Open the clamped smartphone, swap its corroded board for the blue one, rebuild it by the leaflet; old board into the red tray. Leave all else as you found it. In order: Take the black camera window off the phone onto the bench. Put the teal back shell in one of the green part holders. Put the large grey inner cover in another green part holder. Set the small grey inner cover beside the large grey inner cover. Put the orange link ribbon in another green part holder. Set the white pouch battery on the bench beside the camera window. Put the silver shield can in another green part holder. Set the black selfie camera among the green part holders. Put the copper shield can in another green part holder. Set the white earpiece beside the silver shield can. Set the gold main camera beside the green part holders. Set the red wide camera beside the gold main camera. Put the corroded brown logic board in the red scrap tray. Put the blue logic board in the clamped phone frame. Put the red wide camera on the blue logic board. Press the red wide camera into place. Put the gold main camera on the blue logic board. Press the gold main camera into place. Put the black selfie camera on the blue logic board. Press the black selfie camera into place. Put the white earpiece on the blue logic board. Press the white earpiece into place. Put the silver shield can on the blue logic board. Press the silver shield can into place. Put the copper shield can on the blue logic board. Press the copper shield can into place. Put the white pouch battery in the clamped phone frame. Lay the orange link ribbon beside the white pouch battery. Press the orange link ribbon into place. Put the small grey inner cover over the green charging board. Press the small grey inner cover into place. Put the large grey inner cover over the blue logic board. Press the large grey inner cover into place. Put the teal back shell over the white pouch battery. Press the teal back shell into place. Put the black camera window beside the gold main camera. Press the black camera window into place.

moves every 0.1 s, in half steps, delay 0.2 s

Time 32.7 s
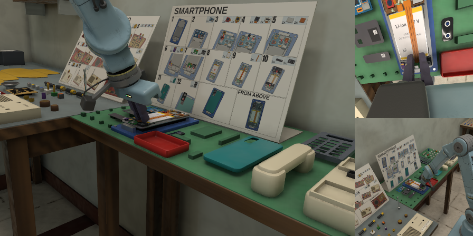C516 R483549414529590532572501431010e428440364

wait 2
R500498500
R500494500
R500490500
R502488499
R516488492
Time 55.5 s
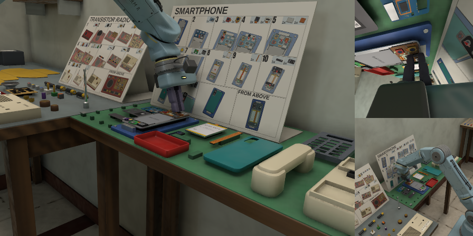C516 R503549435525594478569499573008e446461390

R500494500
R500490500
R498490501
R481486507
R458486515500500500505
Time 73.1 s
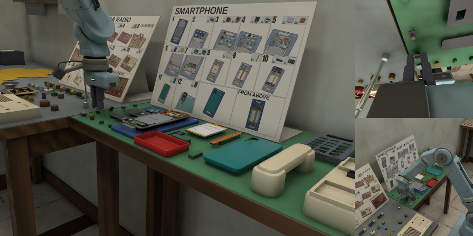C516 R449553446499600501572501431013e422447391

hold
hold
hold
R500500500500500500510
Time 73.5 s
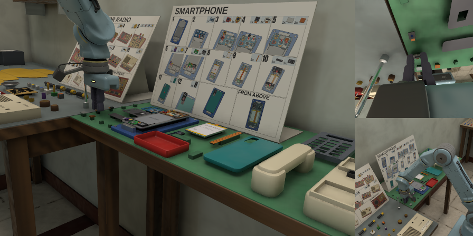C516 R449553446500600501572501431013e422447392

hold
R500500500500500500505
hold
hold
hold
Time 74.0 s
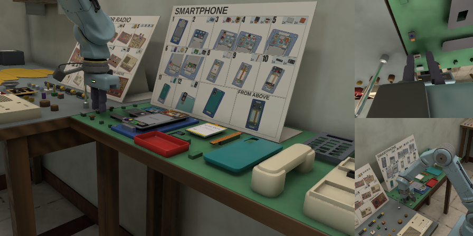C516 R449553446500600501572501431018e422447391

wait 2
R498500501
R498498501
R498492501
R501484502
R513474500
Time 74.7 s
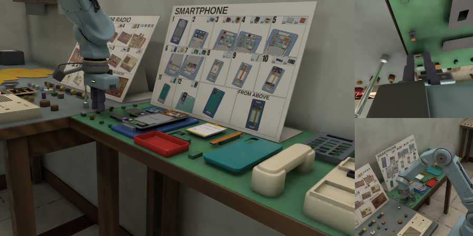C516 R449553447499600501572501431018e421447391

R531466495
R561470491
R587482489
R605494486
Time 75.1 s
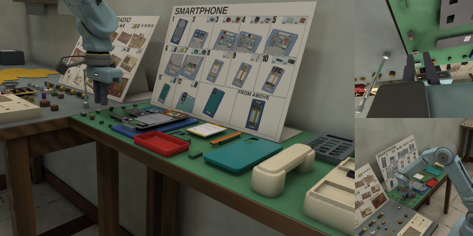C516 R453547446500600501572501431018e423446389

R605496486e558528495
R608498487e560532494
R607500485
R597502488
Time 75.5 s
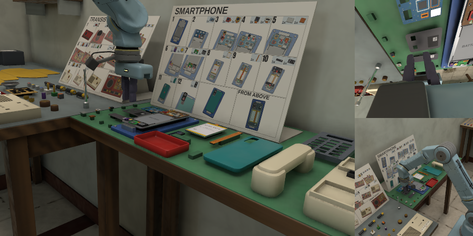C516 R476545444499600501572501431018e435452388

R582506489
R555514494
R534518496
R515512499
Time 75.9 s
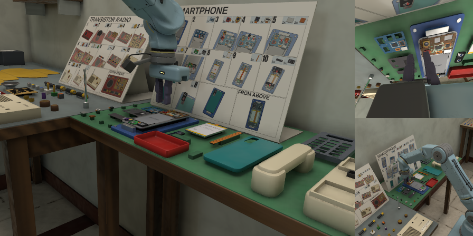C516 R495546441499600501572501431018e445459388

hold
R500500500
hold
hold
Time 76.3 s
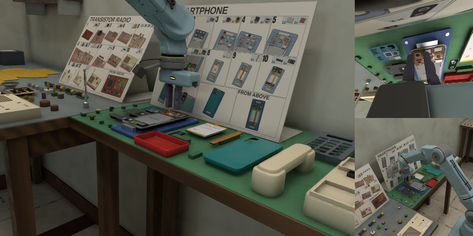C516 R498548441500600501572501431018e446461389

R500504500
R500510500
R500510500
R500508500
hold
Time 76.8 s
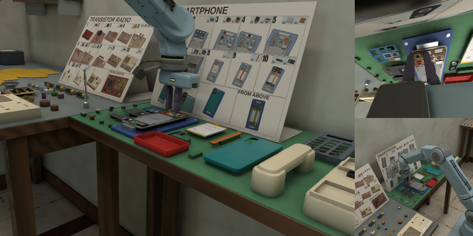C516 R498549441500600501572501431018e446461389

R501502497
R501502497500500500489
hold
R502502499
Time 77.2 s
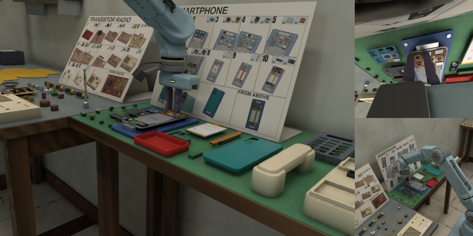C516 R499550441500600501572501431018e447461389

hold
hold
hold
hold
